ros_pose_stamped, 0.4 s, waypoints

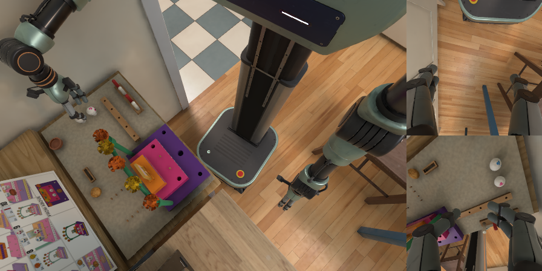R 387 -429 958, 6 9 -99, -58 -81 -11, 48, tips 0 -33 145, 12 32 146, -12 32 147. L 144 333 625, -4 12 -99, -100 1 4, 126, tips 0 75 145, 12 -74 147, -12 -74 147. Base. Camera 367 114 1592, -20 -23 -95, -59 80 -7
right_pose: {position: {x: 0.3873, y: -0.4287, z: 0.9581}, orientation: {x: -0.951, y: 0.304, z: -0.016, w: 0.055}}
right_gripper: {position: 0.0478}
right_thumb: {thumb_x: 0.0000, thumb_y: -0.0333, thumb_z: 0.1451}
right_index: {index_x: 0.0115, index_y: 0.0315, index_z: 0.1462}
right_middle: {middle_x: -0.0115, middle_y: 0.0318, middle_z: 0.1468}
left_pose: {position: {x: 0.1443, y: 0.3334, z: 0.6246}, orientation: {x: -0.702, y: 0.710, z: 0.057, w: 0.031}}
left_gripper: {position: 0.1261}
left_thumb: {thumb_x: 0.0000, thumb_y: 0.0751, thumb_z: 0.1455}
left_index: {index_x: 0.0115, index_y: -0.0741, index_z: 0.1465}
left_middle: {middle_x: -0.0115, middle_y: -0.0741, middle_z: 0.1465}
base: {forward: 0.0000, left: 0.0000, turn_left: 0.000}

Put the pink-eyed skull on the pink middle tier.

right_pose: {position: {x: 0.3774, y: -0.5075, z: 0.8571}, orientation: {x: -0.963, y: 0.237, z: -0.127, w: -0.030}}
right_gripper: {position: 0.0477}
right_thumb: {thumb_x: 0.0000, thumb_y: -0.0333, thumb_z: 0.1450}
right_index: {index_x: 0.0115, index_y: 0.0318, index_z: 0.1461}
right_middle: {middle_x: -0.0115, middle_y: 0.0317, middle_z: 0.1469}
left_pose: {position: {x: 0.1442, y: 0.3335, z: 0.6245}, orientation: {x: -0.702, y: 0.710, z: 0.056, w: 0.032}}
base: {forward: -0.0001, left: 0.0000, turn_left: 0.000}
